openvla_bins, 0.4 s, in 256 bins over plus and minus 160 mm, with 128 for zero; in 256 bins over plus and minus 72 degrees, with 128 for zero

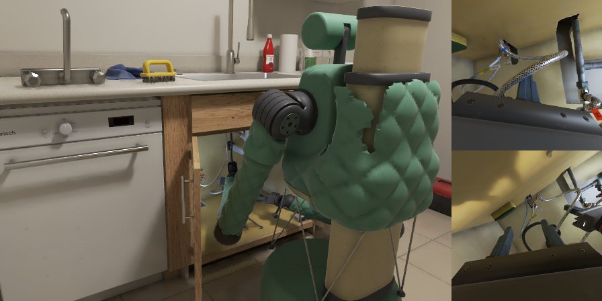R 222 283 1938, -57 3 82, -81 -19 -56, 58. L -9 215 2004, -24 25 94, -95 -27 -17, 0. Base. Camera 906, 1 -96 -28

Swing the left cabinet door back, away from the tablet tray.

128 128 128 128 128 128 135 120 128 65 134 116 125 49 128 128 128
